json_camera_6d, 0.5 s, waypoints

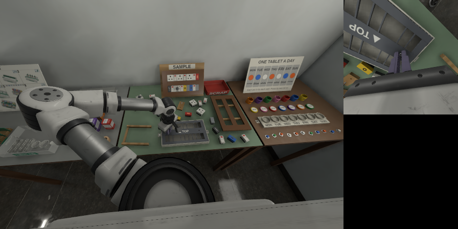R -20 101 688, 0 62 79, -63 61 -48, 7. Base. Head -4 53. Camera 649, 0 -61 -79
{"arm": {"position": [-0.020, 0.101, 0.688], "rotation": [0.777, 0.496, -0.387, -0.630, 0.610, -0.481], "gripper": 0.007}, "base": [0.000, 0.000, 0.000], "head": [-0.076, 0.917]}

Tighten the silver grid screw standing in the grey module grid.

{"arm": {"position": [-0.020, 0.101, 0.689], "rotation": [-0.305, 0.751, -0.585, -0.952, -0.244, 0.184], "gripper": 0.000}, "base": [0.000, 0.000, 0.000], "head": [-0.079, 0.917]}
